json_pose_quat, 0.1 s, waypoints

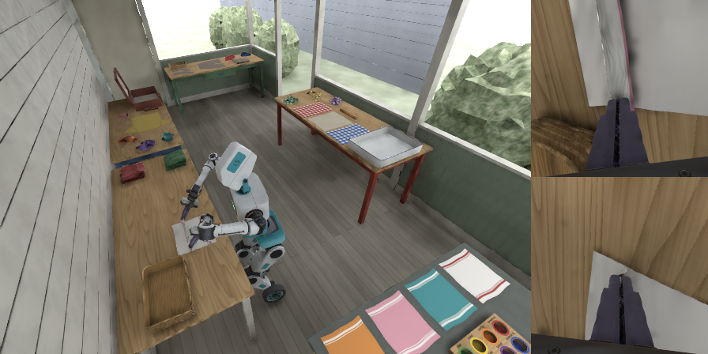R 521 -238 45, 59 24 -77, -78 -8 -62, 2. L 486 37 44, 62 3 -79, -78 -8 -62, 2. Base. Camera 264 1223 1506, -21 -74 -64, -95 31 -5
{"right": {"position": [0.521, -0.238, 0.045], "rotation": [0.299, -0.717, 0.611, -0.154], "gripper": 0.002}, "left": {"position": [0.486, 0.037, 0.044], "rotation": [0.230, -0.699, 0.637, -0.231], "gripper": 0.002}, "base": [0.000, 0.000, 0.000]}

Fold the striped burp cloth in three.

{"right": {"position": [0.532, -0.238, 0.054], "rotation": [0.299, -0.717, 0.611, -0.155], "gripper": 0.000}, "left": {"position": [0.497, 0.039, 0.054], "rotation": [0.232, -0.697, 0.639, -0.229], "gripper": 0.005}, "base": [-0.001, 0.000, 0.000]}
